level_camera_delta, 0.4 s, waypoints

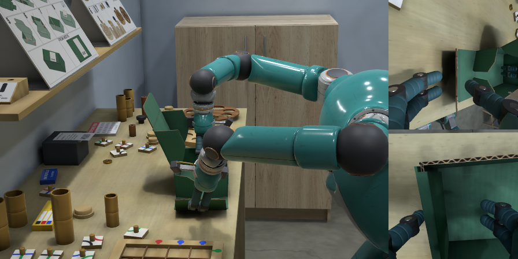R 12 601 1668, 0 100 0, -6 0 -100, 74, tips 0 -46 145, 12 45 146, -12 45 146. L -8 558 1324, -21 74 64, 9 -63 77, 30, tips 0 25 146, 12 -23 147, -12 -23 146. Base. Camera 635, -1 29 96, 100 3 0

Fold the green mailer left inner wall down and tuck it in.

R499504492504498499501t500499500i500500500m500500499 L507511512502496500499t500499500i500500500m500499500 B500500500
